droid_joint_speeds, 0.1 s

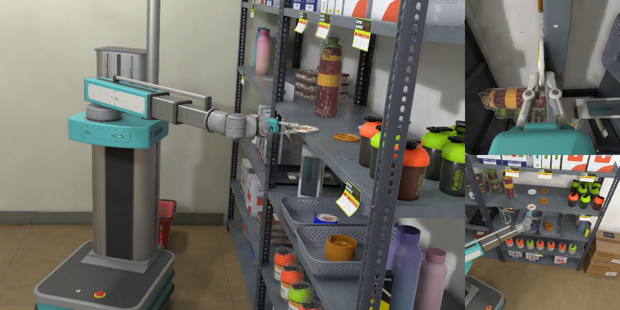R joints -61 107 122 90 -48 0, 332 805 1104, -32 95 0, 0 0 -100, 5. Torso joints 604. Camera 2046 938 1507, -94 -19 -28, -21 98 6

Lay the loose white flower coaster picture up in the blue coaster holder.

[0.03, -0.013, -0.012, 0.13, -0.03, -0.10, 1.00, 0.000]
